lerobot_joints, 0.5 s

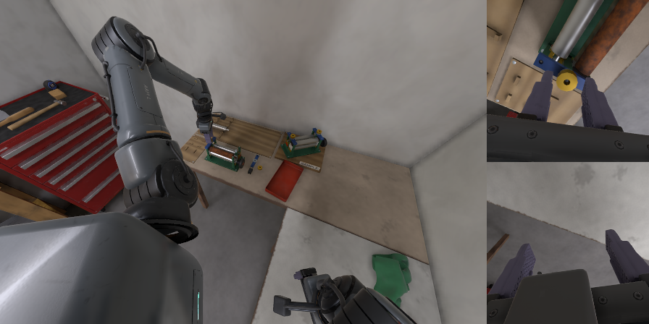R joints 135 0 -119 122 -43 25 -149, 319 24 243, 0 0 -100, 0 -100 0, 94. L joints 29 124 -87 96 -34 25 -115, 82 737 137, 0 0 -100, -20 -98 0, 39. Torso joints 644. Base. Head 82 52. Camera 171 74 754, 9 61 -79, 99 -14 0
{"right_j1.pos": 134.6, "right_j2.pos": -0.3, "right_j3.pos": -118.9, "right_j4.pos": 121.7, "right_j5.pos": -43.1, "right_j6.pos": 24.5, "right_j7.pos": -149.4, "right_grip.pos": 100, "left_j1.pos": 28.5, "left_j2.pos": 124.0, "left_j3.pos": -86.8, "left_j4.pos": 95.8, "left_j5.pos": -34.5, "left_j6.pos": 24.9, "left_j7.pos": -115.4, "left_grip.pos": 41, "t1.pos": 644.1, "forward.pos": 0.0, "left.pos": 0.0, "turn_left.pos": 0.0, "pan.pos": 81.7, "tilt.pos": 52.2}

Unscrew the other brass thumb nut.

{"right_j1.pos": 134.6, "right_j2.pos": -0.3, "right_j3.pos": -118.9, "right_j4.pos": 121.7, "right_j5.pos": -43.1, "right_j6.pos": 24.5, "right_j7.pos": -149.4, "right_grip.pos": 100, "left_j1.pos": 27.3, "left_j2.pos": 122.3, "left_j3.pos": -87.8, "left_j4.pos": 94.9, "left_j5.pos": -32.0, "left_j6.pos": 24.4, "left_j7.pos": -120.7, "left_grip.pos": 0, "t1.pos": 644.1, "forward.pos": 0.0, "left.pos": 0.0, "turn_left.pos": 0.0, "pan.pos": 81.6, "tilt.pos": 52.2}
